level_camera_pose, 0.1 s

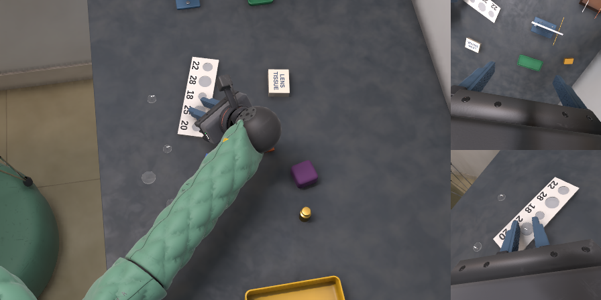R -54 1181 653, -55 62 57, 72 0 70, 24. L 3 910 943, 0 100 0, -24 0 97, 110. Camera 1207, 0 91 42, 100 0 0
R487795413445562557572500570024 L501728486500600500476500597110

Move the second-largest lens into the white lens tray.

R487796413445562557572500570022
